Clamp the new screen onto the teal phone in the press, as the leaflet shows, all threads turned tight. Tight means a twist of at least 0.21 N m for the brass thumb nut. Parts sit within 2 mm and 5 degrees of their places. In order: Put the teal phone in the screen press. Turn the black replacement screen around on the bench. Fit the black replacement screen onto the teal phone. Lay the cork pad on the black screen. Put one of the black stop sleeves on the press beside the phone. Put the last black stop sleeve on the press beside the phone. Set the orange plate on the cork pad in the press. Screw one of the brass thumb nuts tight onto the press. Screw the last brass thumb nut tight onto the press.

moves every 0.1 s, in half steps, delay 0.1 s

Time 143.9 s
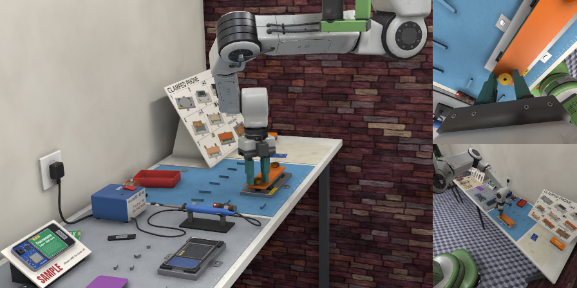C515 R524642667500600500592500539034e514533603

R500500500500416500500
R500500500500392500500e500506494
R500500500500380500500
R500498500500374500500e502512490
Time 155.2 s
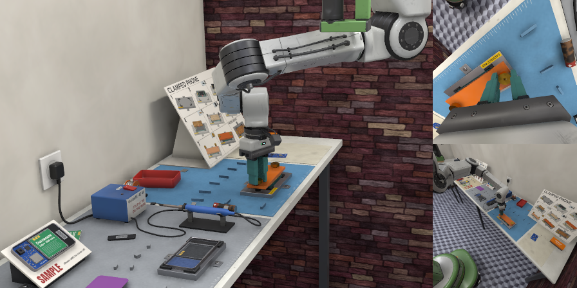C515 R525642667500600500428500431026e516546594

R500500500500624500500
R500500500500624500500e495476517
R500500500500626500500
R500500500500626500500e496476516
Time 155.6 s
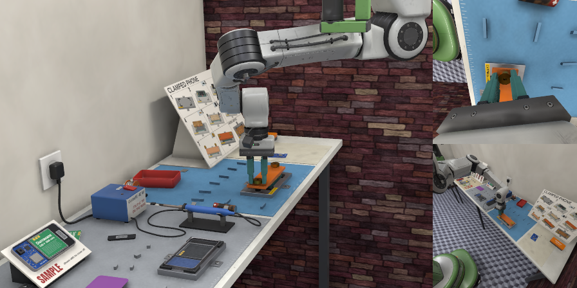C515 R525642667500600500401500513026e515541597

R502500501498626499500
R502500501498626499500
R502500501501626498500e497484512
R500500500501626498500
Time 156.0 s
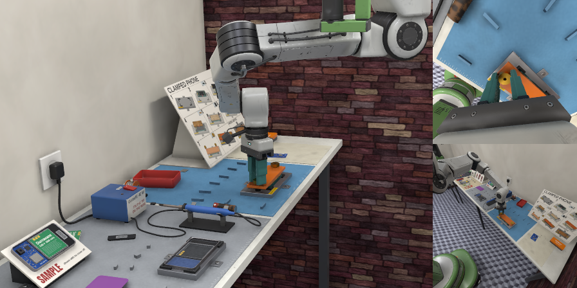C515 R524642667500600500458500591026e514537600

R500500500500626500500e498482516
R500500500500626500500
R502500501500626500500
R500500500500622500500e499488508
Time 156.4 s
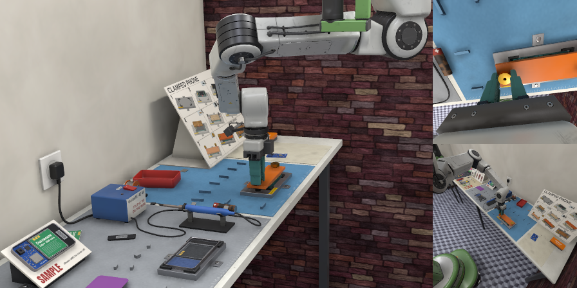C515 R524642667500600500545500589026e514534602

R500500500500604500500
R500500500500580500500
R500500500500546500500
R500500500500518500500
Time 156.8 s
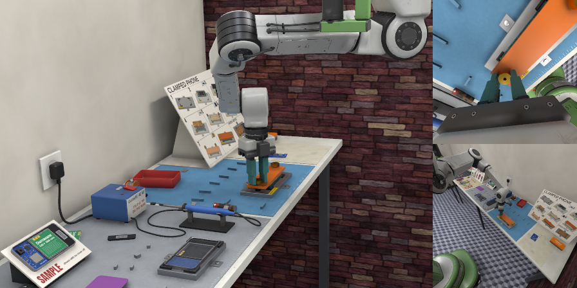C515 R524642667500600500591500542026e514532604

hold
hold
R500500500500500500510
R500500500500500500508
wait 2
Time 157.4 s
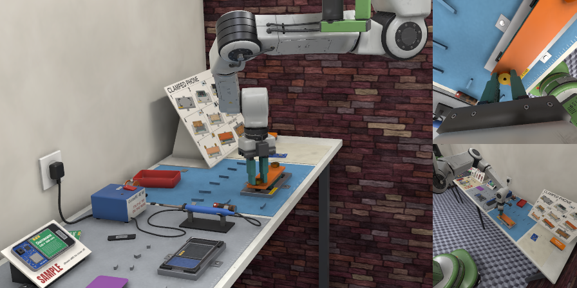C515 R524642667500600500592500539026e514532604

hold
hold
R502500501500494500500e500498506
R502500501500468500500e499496502
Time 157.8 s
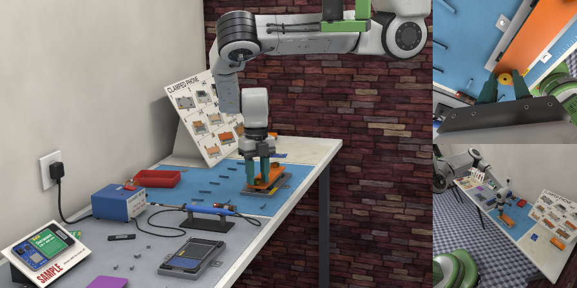C515 R524642667500600500592500539034e514532604

R500500500500438500500
R499500497500408500500e501510492
R501500498500390500500
R502498501500384500500e501510492
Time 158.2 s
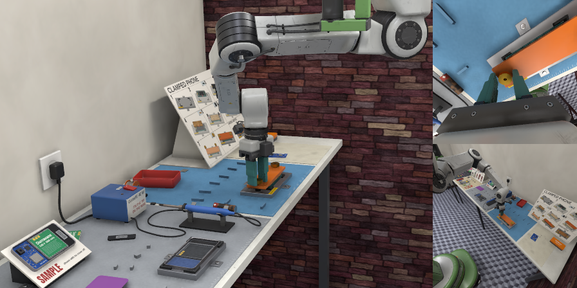C515 R524643667500600500570500571034e514533603

R502498501500382500500
R500500500500380500500e501512492
R500500500500380500500
R500500500499382502500e501512492
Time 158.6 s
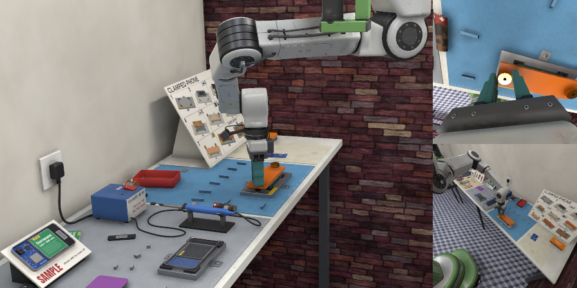C515 R525643667500600500483500598034e514536601

R500498500499382502500
R500498500500380500500e503516488
R500500500500380500500
R500500500500380500500e503518493
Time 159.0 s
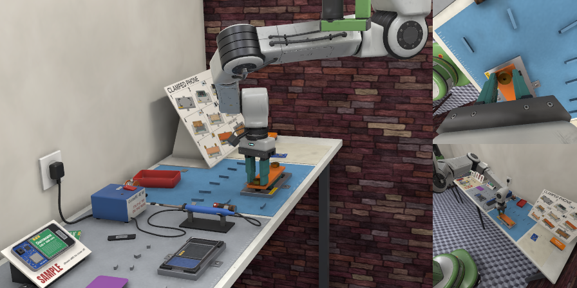C515 R524643667500600500415500552034e515539599

R502500501500380500500
R502500501500382500500e504520491
R501500498500382500500
R500498500500380500500e505522487
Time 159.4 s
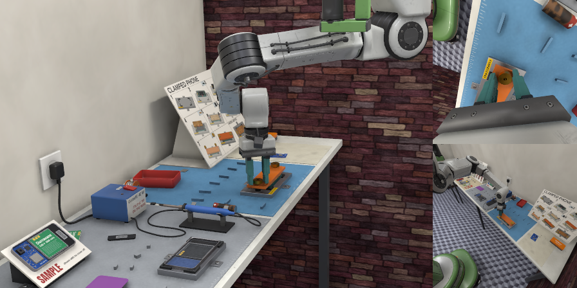C515 R525643667500600500404500470034e515543596

R501500498500384500500
R500498500500402500500e505516489
R500500500500426500466
R500500500500458500500
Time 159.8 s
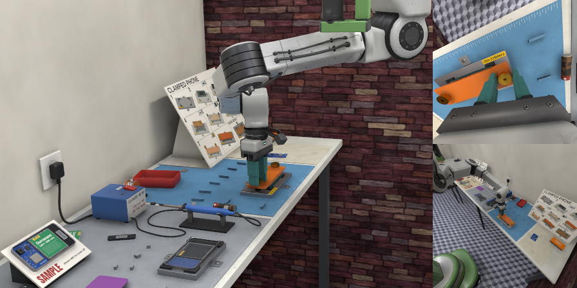C515 R525642667500600500451500413034e517548593

R500500500500484500500
hold
hold
hold
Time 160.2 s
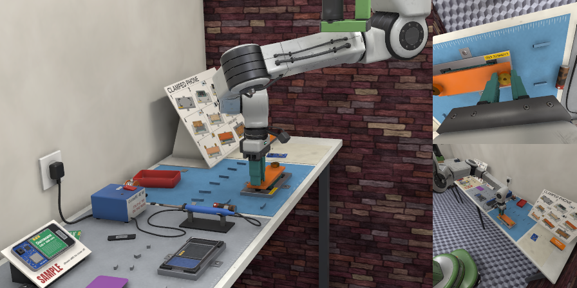C515 R525643667500600500462500407027e517549593

R500500500500506500500
R500500500500530500500
R500500500500560500500
R500500500500586500500e494478515
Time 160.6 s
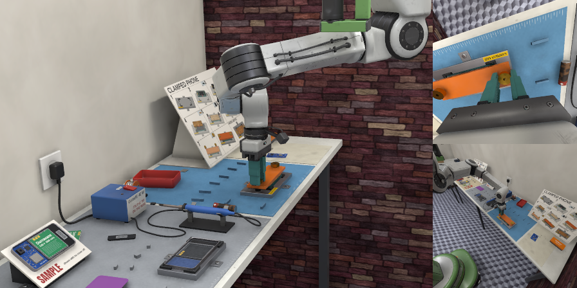C515 R525643667500600500455500411026e517549593

R500500500500604500500
R500500500500612500500
R500500500500612500500e495478513
R500500500500612500500
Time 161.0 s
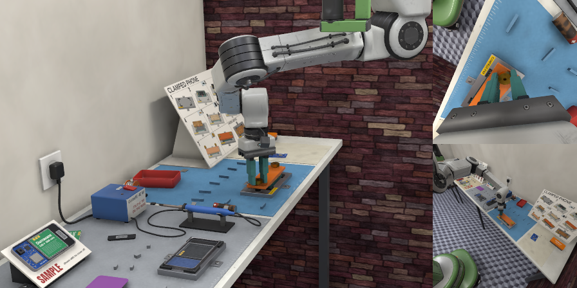C515 R525643667500600500405500470026e516545595

R500500500500614500500e495476517
R500500500500614500500
R500500500500612500500
R500500500500612500500e497482514
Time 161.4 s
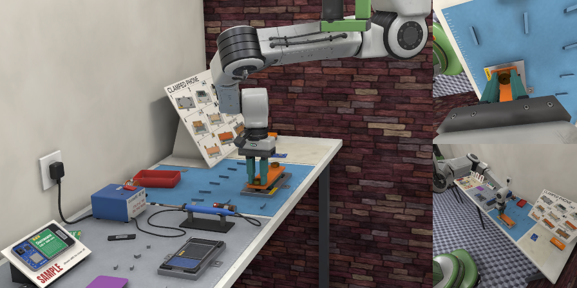C515 R525643667500600500412500548026e515540598

R500500500500612500500
R500500500500600500500
R500500500500584500500e497488512
R500500500500566500500
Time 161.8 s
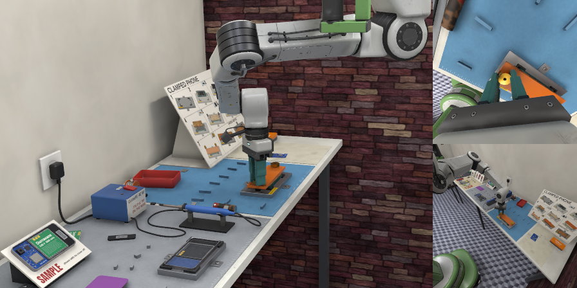C515 R525643667500600500467500595026e514537600

R500500500500556500500
R500500500500552500500
R500500500500552500500
R500500500500552500500e499492508
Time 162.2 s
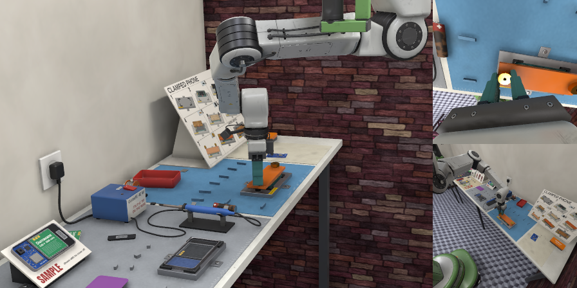C515 R525643667500600500507500600026e514535601

R500500500500550500500
R500500500500538500500
R500500500500490500500
hold
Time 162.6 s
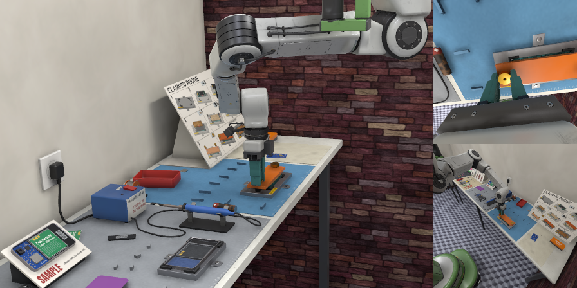C515 R525643667500600500534500594026e514534602

R500500500500488500500
hold
hold
R500500500500500500514
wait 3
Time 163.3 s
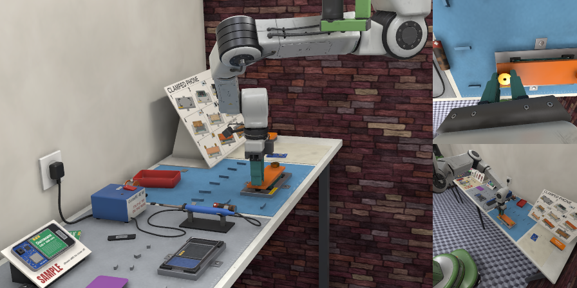C515 R524643667500600500524500597025e514535602

hold
hold
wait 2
R502490501500500500531
R502478501
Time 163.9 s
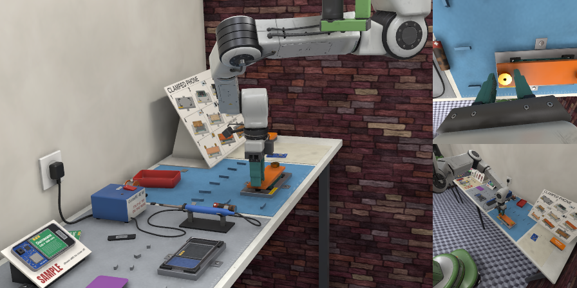C515 R524643667500600500525500597039e514535602

R502456501e502466494
R502438501e504450495
R510422502
R517414505
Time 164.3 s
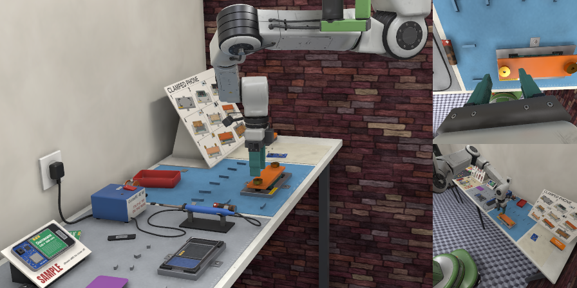C515 R525633668500600500525500597063e514529601

R523420507
R523434507e509450499
R519456506
R514472503
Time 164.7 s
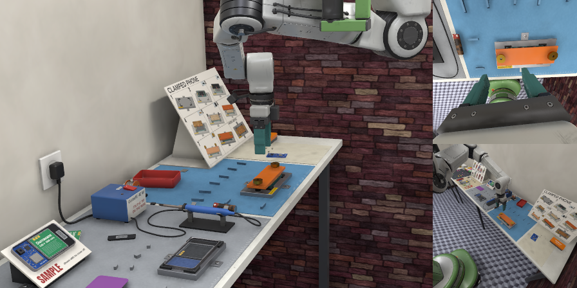C515 R529617669500600500525500597070e516517599

R508488501500500500500
hold
hold
hold
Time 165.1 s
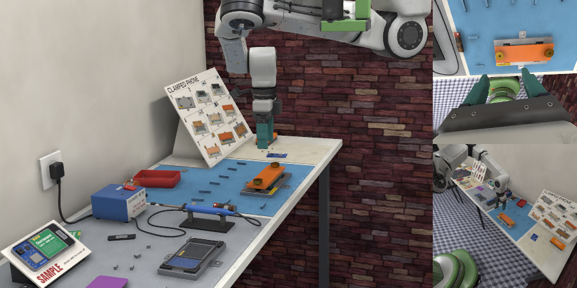C515 R531615669500600500525500597070e517515599

R500498500
hold
hold
R500500500
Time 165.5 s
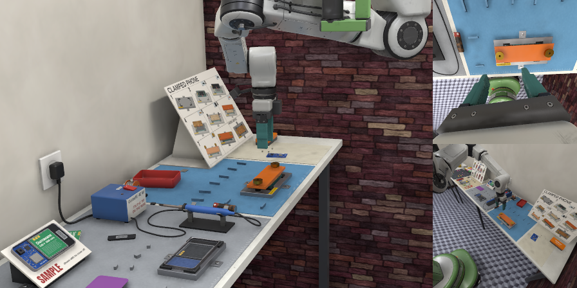C515 R531615669500600500525500597070e517514599

hold
hold
hold
hold
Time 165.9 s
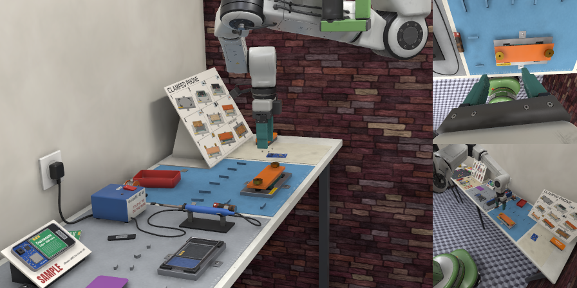C515 R531615669500600500525500597070e517514599

done
